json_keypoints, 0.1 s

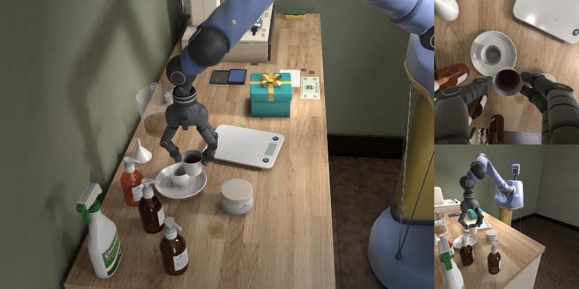R 524 -1006 144, 0 1 -100, 0 100 1, 51, tips 0 -37 176, 15 36 178, -15 37 178. Camera 1553 -844 973, -79 -7 -61, -5 100 -5
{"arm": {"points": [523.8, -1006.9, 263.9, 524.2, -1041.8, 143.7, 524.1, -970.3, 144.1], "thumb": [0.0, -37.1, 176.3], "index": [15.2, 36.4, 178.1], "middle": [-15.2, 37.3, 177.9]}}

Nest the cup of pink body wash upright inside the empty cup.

{"arm": {"points": [495.7, -1036.7, 261.3, 495.6, -1064.8, 141.3, 495.5, -1008.3, 141.4], "thumb": [0.0, -34.9, 176.0], "index": [15.2, 34.8, 177.4], "middle": [-15.2, 34.9, 177.2]}}
